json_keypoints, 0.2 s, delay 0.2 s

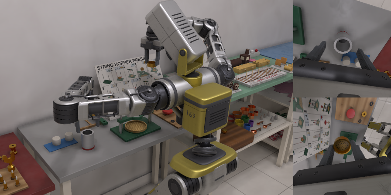R 386 -86 318, 0 0 -100, -92 -39 0, 47. L 323 324 108, 0 0 -100, 1 100 0, 87. Base. Camera -841 935 854, 71 -57 -42, -62 -79 3
{"right": {"points": [386.2, -85.1, 438.1, 417.1, -72.6, 318.1, 355.6, -98.5, 318.1]}, "left": {"points": [323.8, 323.8, 228.4, 323.8, 377.4, 108.3, 323.2, 270.0, 108.4]}, "base": [0.0, 0.0, 0.000]}

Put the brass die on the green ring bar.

{"right": {"points": [351.6, -20.1, 401.4, 374.7, -3.8, 281.4, 328.6, -36.9, 281.5]}, "left": {"points": [323.9, 323.7, 228.4, 323.9, 377.4, 108.3, 323.1, 269.9, 108.4]}, "base": [-0.2, 0.0, 0.000]}
